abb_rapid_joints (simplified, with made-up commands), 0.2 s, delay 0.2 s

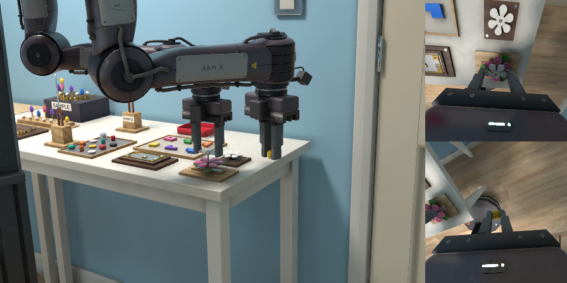R joints 0 -7 7 94 -67 -97 -128, 414 -162 95, 0 0 -100, 14 -99 0, 18. L joints -3 2 -35 92 22 -89 38, 378 39 59, 0 0 -100, 41 -91 0, 51. Torso joints 897. Base. Camera -215 -1021 410, 48 84 -26, 86 -50 -3
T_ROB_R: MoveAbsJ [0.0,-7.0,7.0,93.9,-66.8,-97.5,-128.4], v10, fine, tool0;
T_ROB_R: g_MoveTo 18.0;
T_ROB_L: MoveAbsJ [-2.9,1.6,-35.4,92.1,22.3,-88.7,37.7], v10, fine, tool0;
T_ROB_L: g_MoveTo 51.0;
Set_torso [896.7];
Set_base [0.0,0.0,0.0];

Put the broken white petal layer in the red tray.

T_ROB_R: g_MoveTo 0.0;
T_ROB_L: MoveAbsJ [-3.3,2.7,-25.5,96.7,19.4,-92.8,30.7], v300, fine, tool0;
T_ROB_L: g_MoveTo 48.4;
Set_base [0.0,-0.1,0.0];
